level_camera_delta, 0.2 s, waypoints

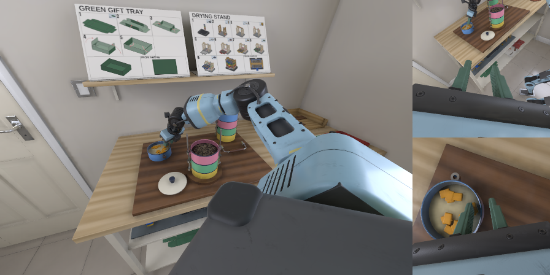R -203 419 611, -41 85 34, 63 0 78, 29. L -357 126 -87, 30 49 82, 77 39 -51, 36. Base. Head -56 32. Camera 485, 0 53 85, 100 0 0

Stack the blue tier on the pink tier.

R500500500500500500471 L500500500 B500500500 E500500
